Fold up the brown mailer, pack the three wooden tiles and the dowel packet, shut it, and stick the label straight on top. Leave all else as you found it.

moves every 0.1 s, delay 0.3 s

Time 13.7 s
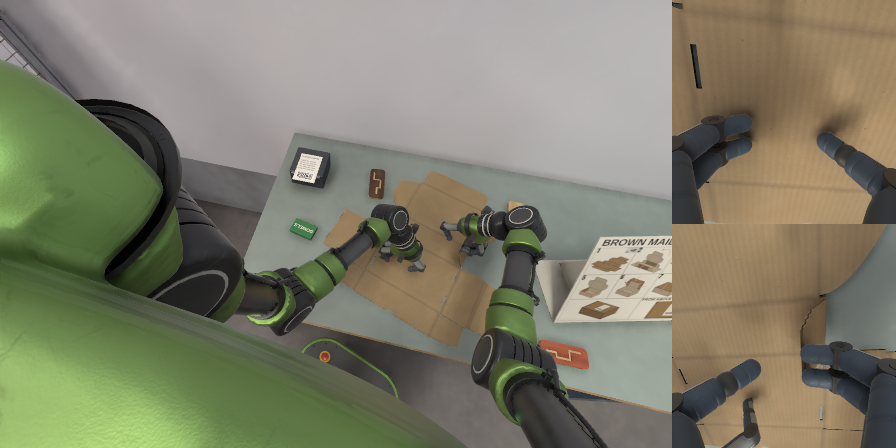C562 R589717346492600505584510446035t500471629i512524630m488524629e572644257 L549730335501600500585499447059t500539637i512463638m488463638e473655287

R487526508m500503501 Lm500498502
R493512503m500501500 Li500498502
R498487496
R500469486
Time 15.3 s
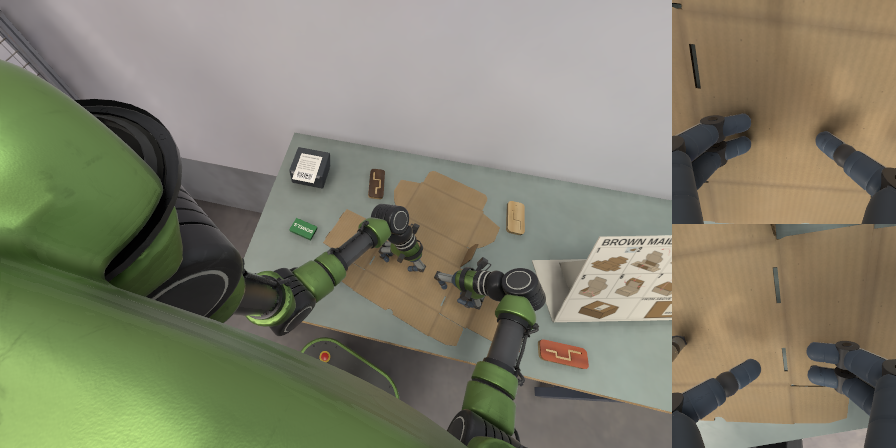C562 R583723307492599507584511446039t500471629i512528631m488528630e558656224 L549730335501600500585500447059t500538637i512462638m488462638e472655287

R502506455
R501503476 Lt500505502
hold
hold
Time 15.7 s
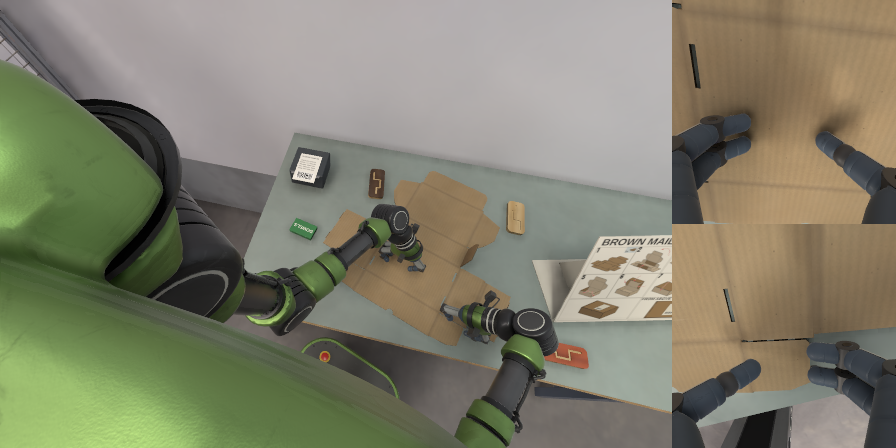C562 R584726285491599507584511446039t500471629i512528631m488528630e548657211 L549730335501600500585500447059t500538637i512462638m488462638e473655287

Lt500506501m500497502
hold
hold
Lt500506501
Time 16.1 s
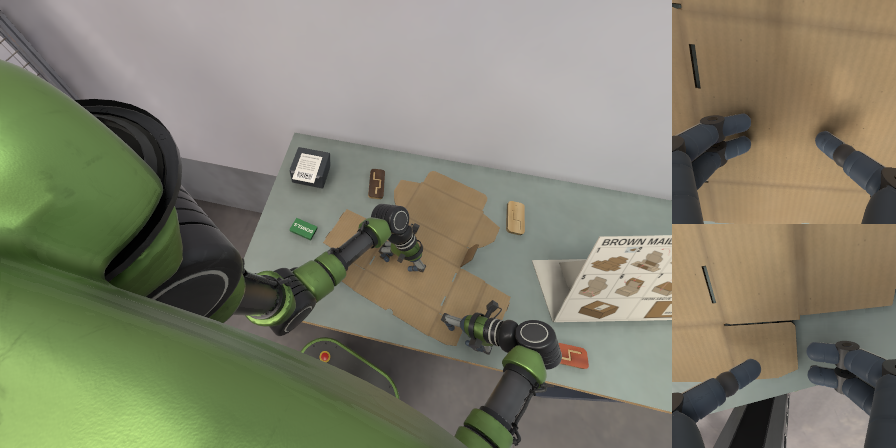C562 R584726281492599506584510446039t500471629i512528631m488528630e545656208 L549730335501600500585499447059t500538637i512462638m488462638e473655287

R501501501
hold
hold
Lt500507502
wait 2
R500510502
R499519503
R498520503
R498515503
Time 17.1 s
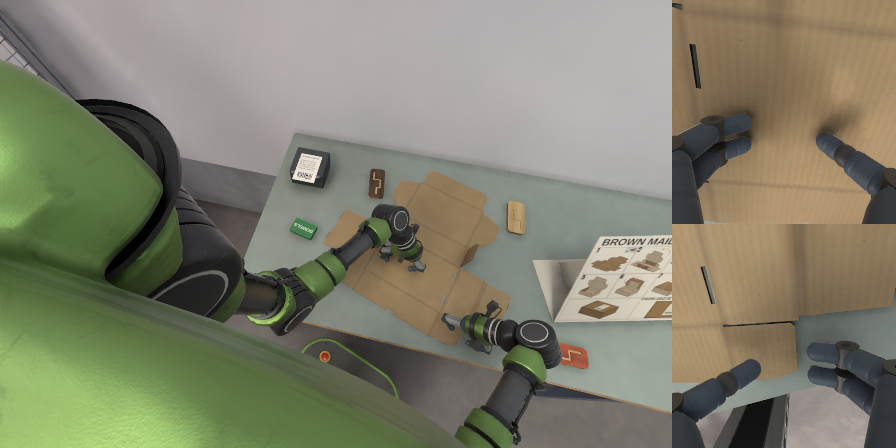C562 R585726281492599506584510446039t500471629i512528631m488528630e545656208 L549730335500600500585500447059t500538637i512462638m488462638e473655287

R495508504
R493504506
R492502506
R493501505
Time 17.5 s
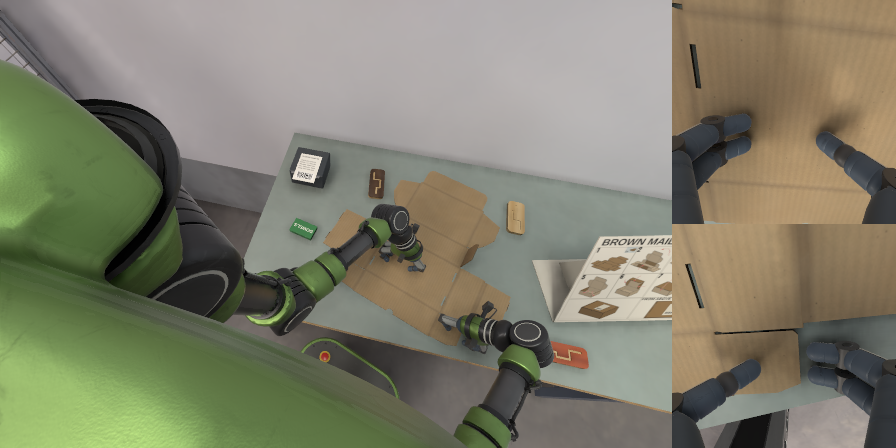C562 R584732282492599506584510446039t500471629i512528631m488528630e546656209 L549730335500600500585500447059t500538637i512462638m488462638e473655287

hold
R497500503m500499500
R498497502 Lt500508501
R498494502i500497499m500497500
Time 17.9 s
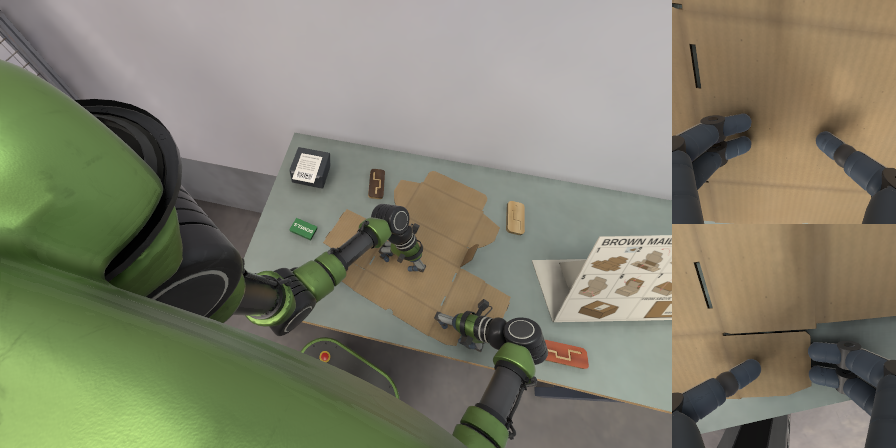C562 R582732284492600506584510446041t500471629i512529631m488529630e546656209 L549730335500600500585500447059t500538637i512462638m488462638e473655287

R498489502i500496499m500496500
R497485502
R495481504i500495499m500495499 Lt500507502
R493478505m500494499 Li500497501
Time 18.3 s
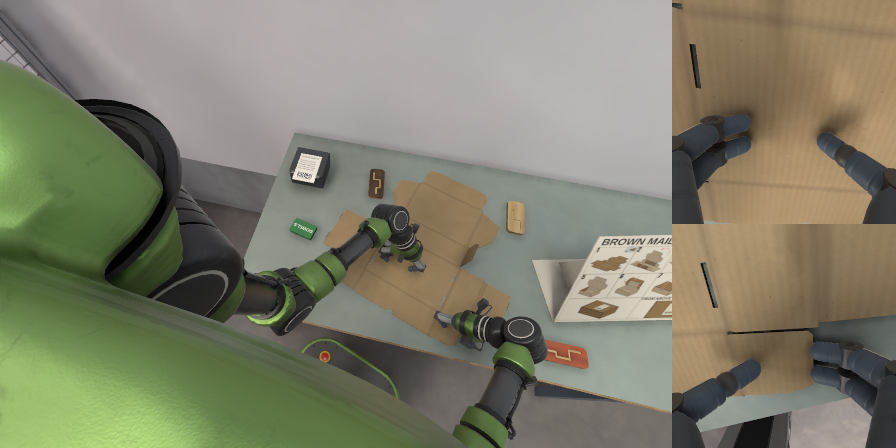C562 R581731284492599506584510446042t500471629i512531631m488531631e546656209 L549730335500600500585500447060t500539637i512462638m488462638e472655287

R489476507i500494498 Lt500506502
R485475510i500493498m500493498
R481476513
R477479515i500493498m500492498
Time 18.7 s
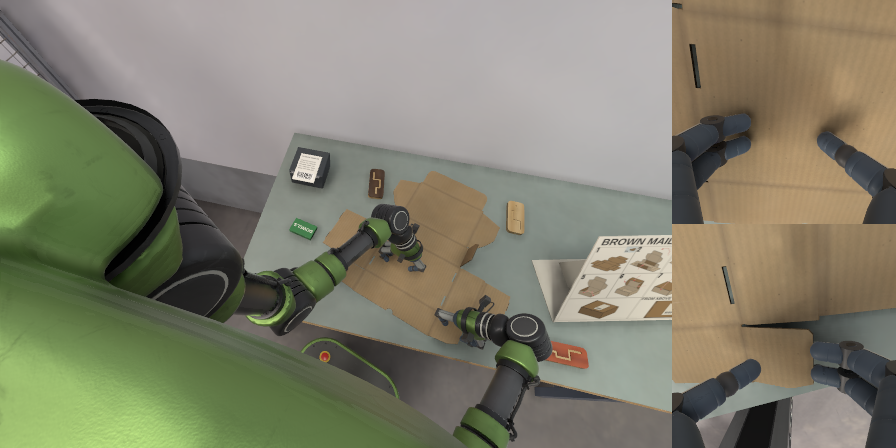C562 R580725285492600506584510446042t500471629i512530631m488531632e545656207 L549730335500600500585500447060t500539637i512462638m488462638e472655287

R473483518i500493498
R469488520 Li500498501
R467494521i500496500
R466501522i500499502
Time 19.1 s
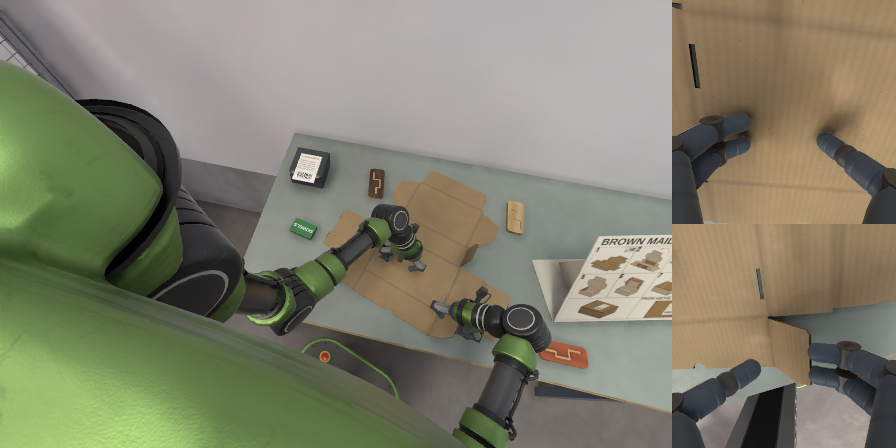C562 R575716288492600506584509446039t500471629i512527629m488528629e545656206 L549730335500600500585500447060t500539637i512462638m488462638e472655288

R467509521i500501502m500501502
R469516520i500503503m500503503
R472524518i500505503m500504503
R475531516i500507503m500506504 Lt500505501
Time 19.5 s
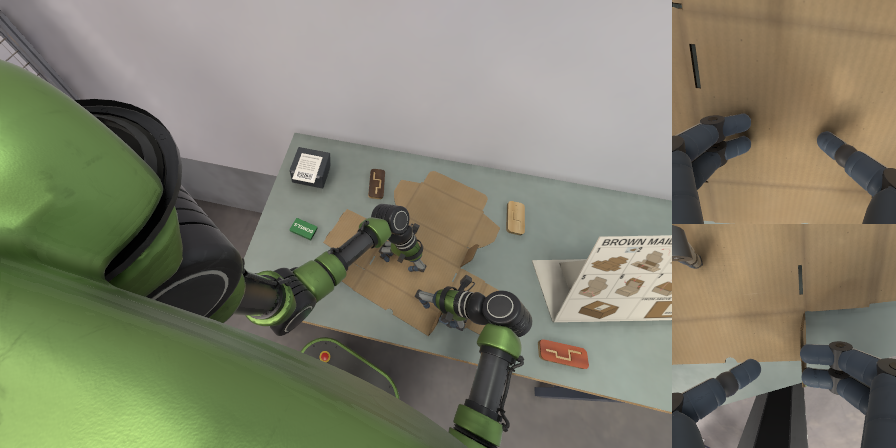C562 R565714295492600505584509446033t500471629i512522628m488522628e547656205 L549730335501600500585500447060t500540637i512462638m488462638e473655287

R478535515i500506502m500504501
R481535513m500503500
R487526509i500501499
R494512505
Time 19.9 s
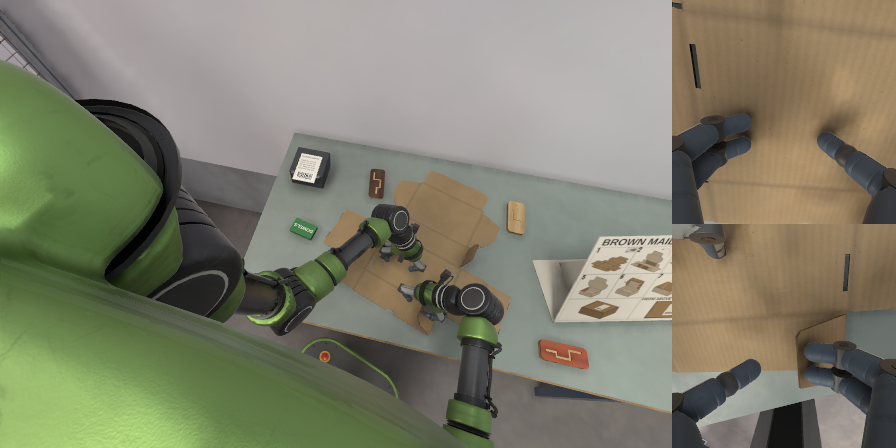C562 R555721300492600505584510446038t500471629i512526631m488526631e549656206 L549730335501600500585500447060t500540637i512462638m488462638e473655287

R498486502i500499499 Lt500504501
R500464501
R500448501
R500445501 Lt500504502
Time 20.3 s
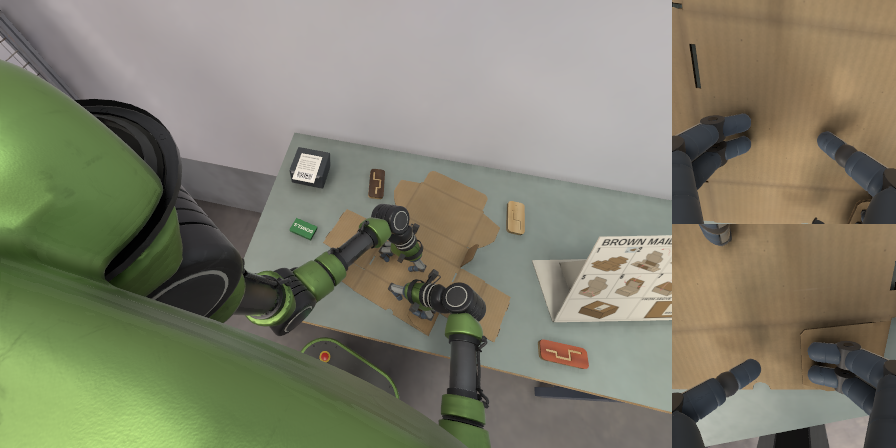C562 R551729303492600506584510446040t500471629i512528631m488528631e550656209 L549730335500600500585500447060t500540637i512462638m488462638e473655287

R501460500
R501478500
Lt500504502
hold
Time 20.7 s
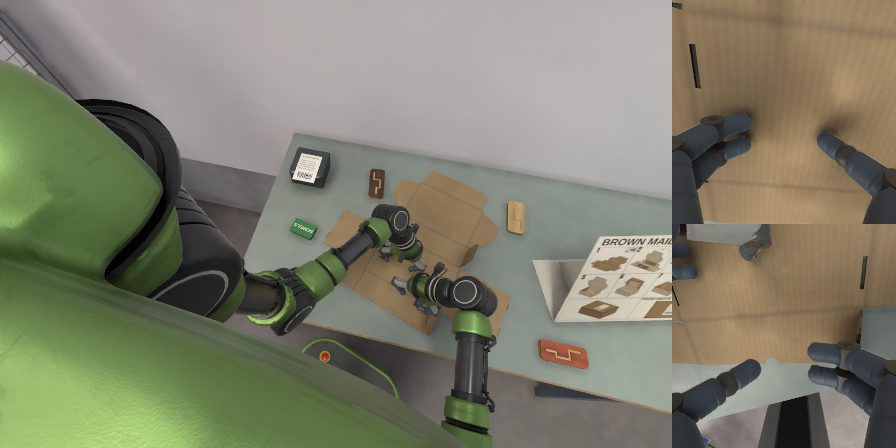C562 R551713303492599506584510447040t500471629i512528630m488528631e550656207 L549730335500600500585500447060t500539637i512462638m488462638e473655287

hold
L498511499500501501500
hold
Lt500503501m500498502
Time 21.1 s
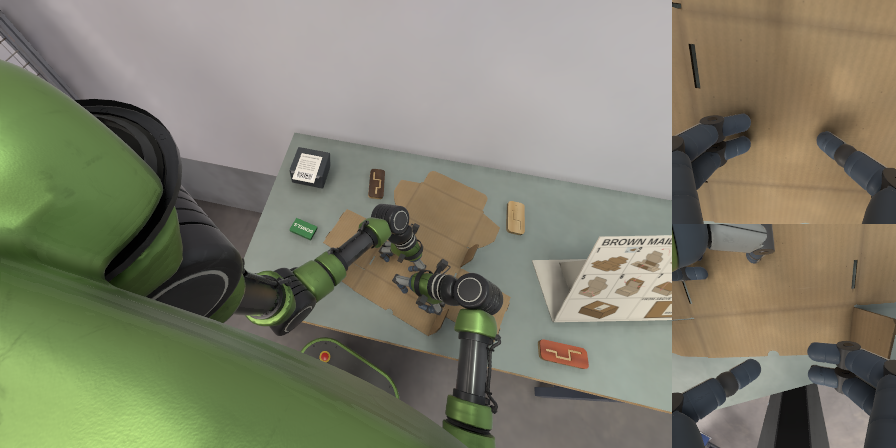C562 R551709303492599506584510446040t500471629i512528630m488528631e550656207 L549730335501600500585499447060t500539637i512462638m488462638e473655287

Rt500491506i500508506m500508506 L495500501t500492493i500505494m500505494
Rt500490507i500509507m500510507 L489481505t500490492
R503505509499500499500t500492506i500508506m500508506 L477467506500500500500t500494493i500505493m500505493
R508513522498500498500 L461462503500500498500t500497497i500505497m500504497
R513522534498500496500 L446474497498500496500t500498499i500505498m500505498
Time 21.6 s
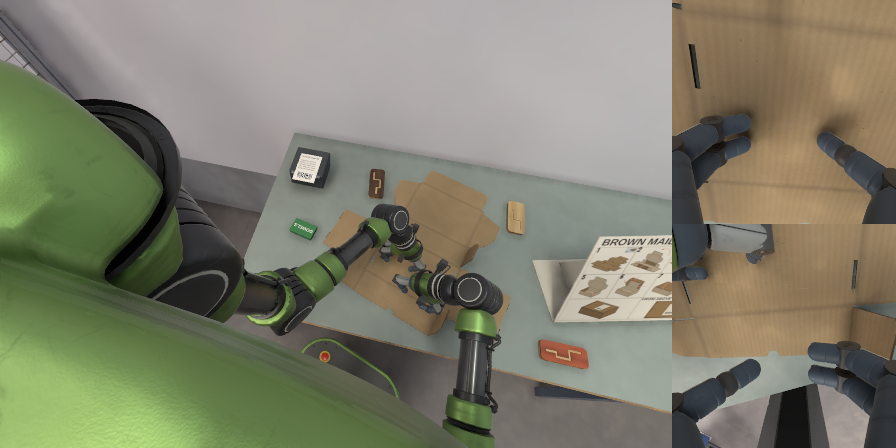C562 R551710303492599506584510446043t500470631i512530632m488530632e550656207 L549730335500600500585500447059t500539637i512463637m488463637e472655287

R516527542497500495500 L436489493496500495500t500495498i500502500m500502500
R518529546497500495500 L433501492495500495500t500486494i500508497m500509497
R519530547497500495500 L433510492t500497499i500503499m500503499
R516524540498500495500 L434516491497501498500t500505502i500501500m500501500
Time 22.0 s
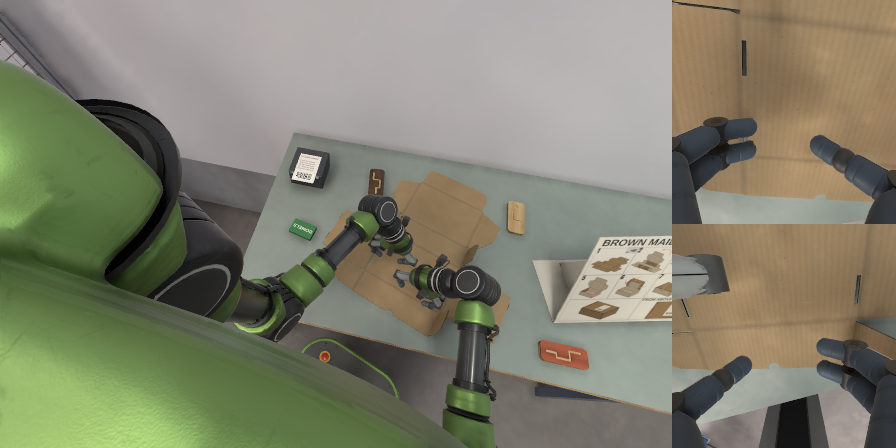C562 R553713308493600504584508446059t500462637i512537638m488538638e551657212 L538721335502600499584498447044t500531630i512470631m488469631e465656281

R510515524 L435520492i500498501
R504506510 L446518493499500499500t500504502i500498501m500498501
L466512494
L484505496
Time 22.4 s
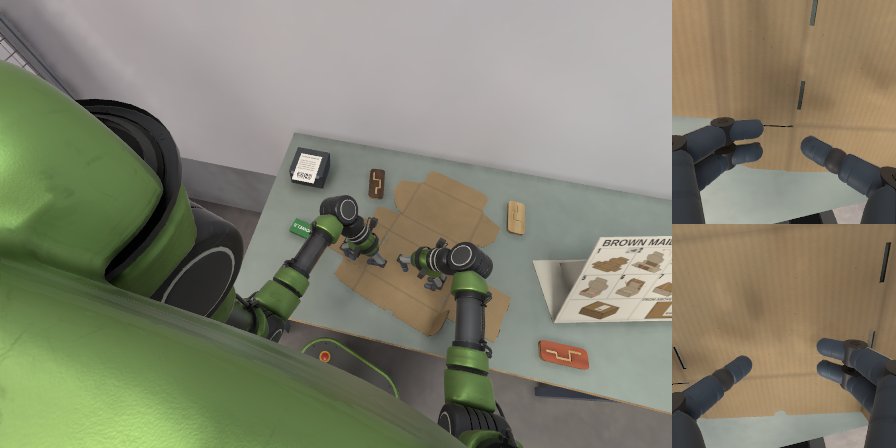C562 R559723322498600500584501446059t500462637i512538638m488538638e555655229 L517722333507600495584491447033t500525628i512474630m488474630e457657270

hold
hold
hold
hold
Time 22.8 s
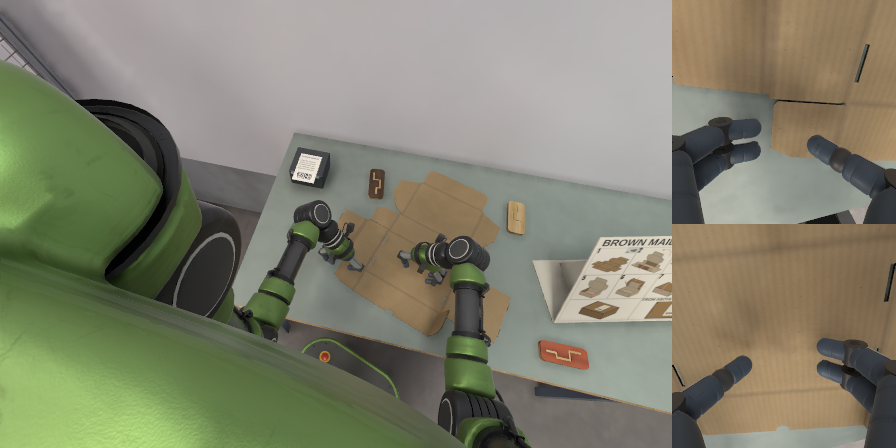C562 R561724325500600500584500446059t500462637i512538638m488538638e556655233 L503727332509599494584489447039t500529630i512472630m488473631e456656265

hold
R499499498
R499499497 L499500498
hold
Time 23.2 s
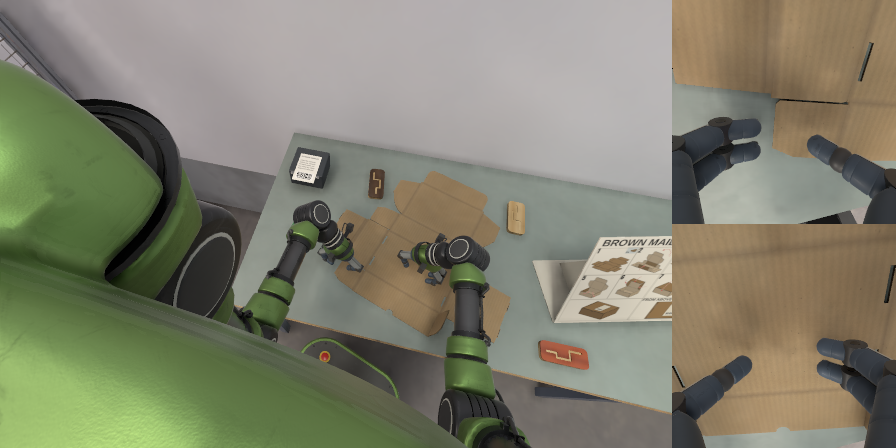C562 R560724325500600500584500446059t500462637i512538638m488538638e556655233 L503727332508599494584490447039t500529630i512472630m488473631e455656265

hold
hold
hold
R499506499
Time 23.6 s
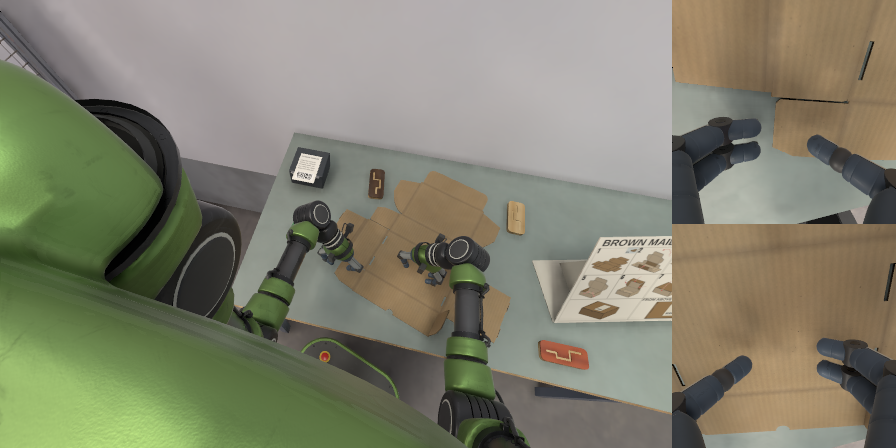C562 R560724325500600500584500446059t500462637i512538638m488538638e556655232 L503727332508599494584490447039t500529630i512472630m488473631e455656265

R499513499
R500518499
R500518499
R500516499
R500513499
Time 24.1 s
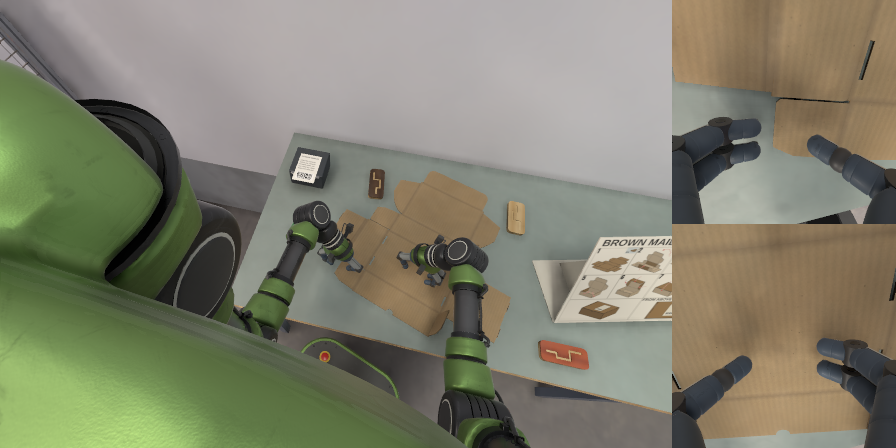C562 R560727325500600500584500446059t500462637i512538638m488538638e556655232 L503727332508599494584490447039t500529630i512472630m488473631e455656265

R500510499
Rt500499501i500500501
hold
hold
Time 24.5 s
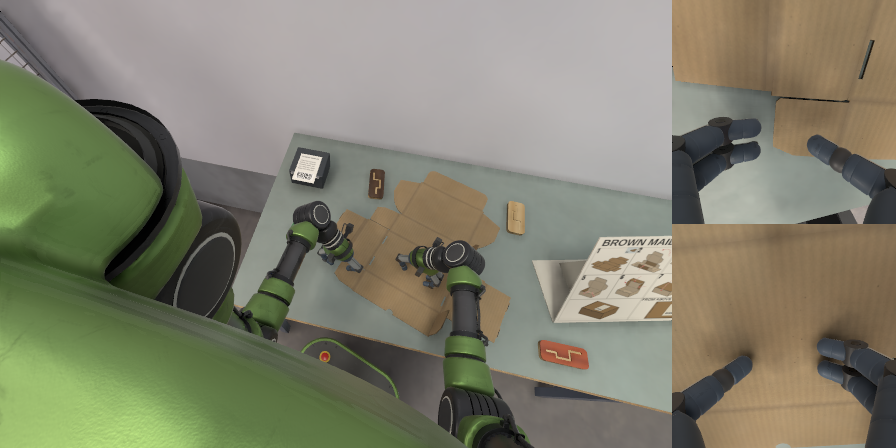C562 R560730325500600500585500447059t500462636i512538637m488538637e556654234 L503727332508599494584490447039t500529630i512472630m488473631e456656265

Rt500498502 L503508501501500500500
R500511498m500499502 L505514501501501499500
Rt500497502 L505516500
Rt500497502i500499502m500498502 L505513499
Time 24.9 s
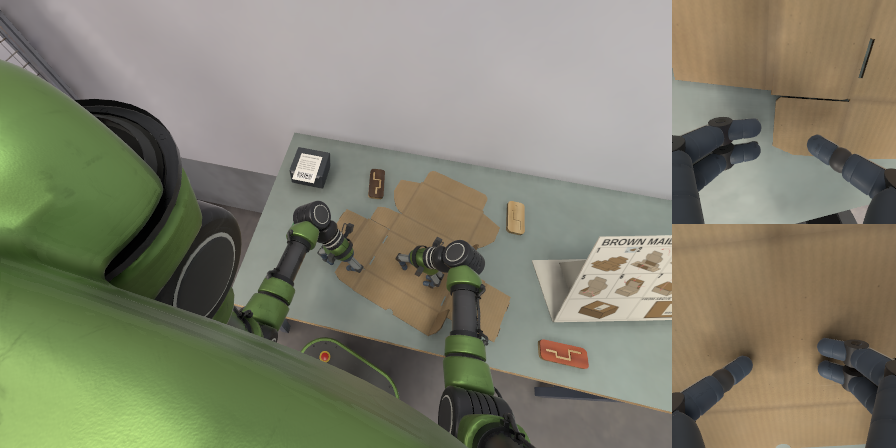C562 R561730326500600500585500447059t500462636i512538637m488538637e557654235 L503727332508599494584490447039t500529630i512472630m488473631e456656266

L506508497
L508504496
Rt500496502 L508501495
R500512499 L508500496
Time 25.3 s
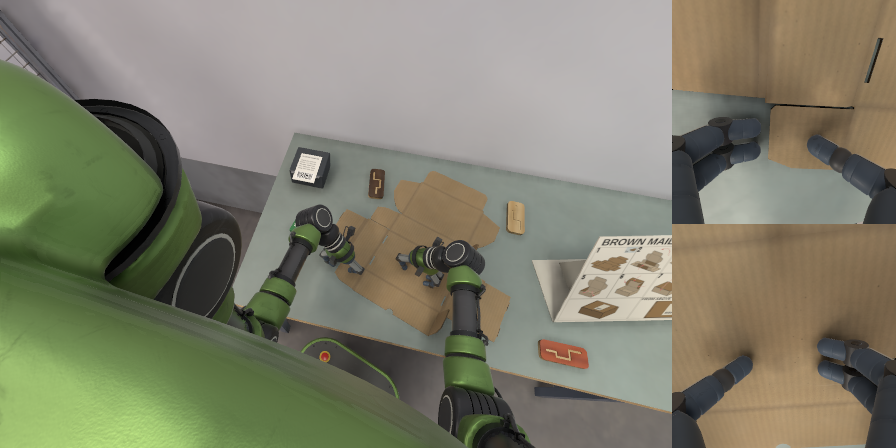C562 R561730326500600500584500447059t500462636i512538638m488538638e557654235 L505732332509599495584490446039t500529630i512472630m488472631e456656267

Ri500500502
R500511499t500496503m500498502 L503499499
L502497500i500502500
L502493500i500503500m500503500
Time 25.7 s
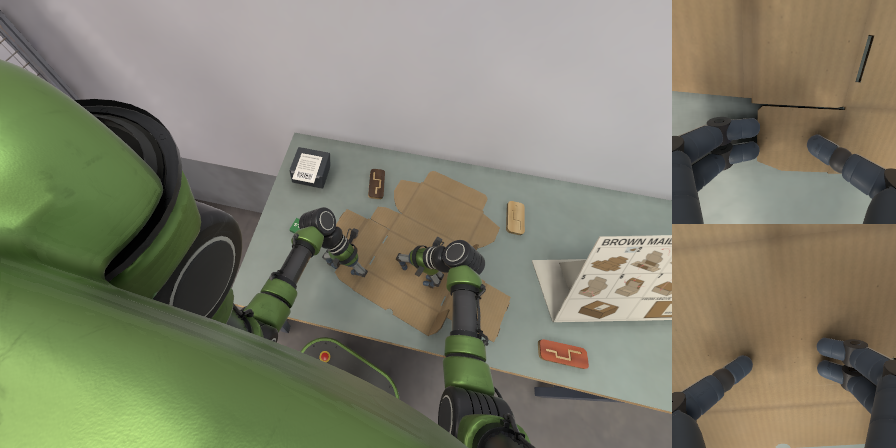C562 R561730326500600500584500447059t500462637i512538638m488538638e557654235 L507732331509599495584490446041t500529630i512471631m488471631e456656267

Rt500495502 L503489499
Rt500494502 L503485499i500504499m500504499
L505481498
R500511498t500494501 L508478496i500505498
